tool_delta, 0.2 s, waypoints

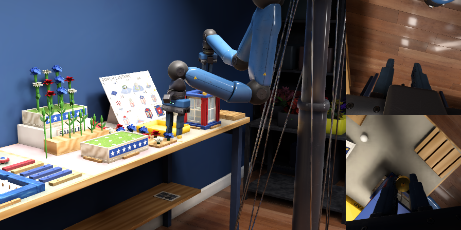R 193 322 2659, -5 98 19, 96 0 27, 24. L 7 416 1688, -6 100 -1, 83 4 -55, 33. Base. Camera 1425, 0 21 98, 100 0 0

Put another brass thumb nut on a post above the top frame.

R501499501500500500477 L500499500 B529554458
